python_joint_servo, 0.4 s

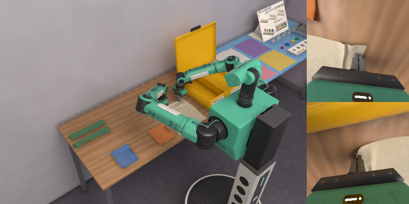R joints 85 24 -105 79 88 -72 -33, 659 -112 13, 0 0 -100, -100 0 0, 3. L joints 91 16 -115 76 97 -65 -32, 660 65 14, 1 -1 -100, 100 -1 1, 2. Torso joints 617. Base. Camera -554 1061 1519, 59 -45 -67, -62 -79 -1
right.servo_j([1.477, 0.417, -1.829, 1.382, 1.535, -1.258, -0.583])
right.gripper.move(0.003)
left.servo_j([1.583, 0.285, -2.011, 1.331, 1.687, -1.136, -0.563])
left.gripper.move(0.002)
torso.move(0.617)
base.move(0.000, 0.000, 0.000)

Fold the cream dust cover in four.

right.servo_j([1.474, 0.417, -1.832, 1.381, 1.535, -1.259, -0.584])
right.gripper.move(0.006)
left.servo_j([1.593, 0.294, -2.006, 1.352, 1.686, -1.144, -0.553])
left.gripper.move(0.011)
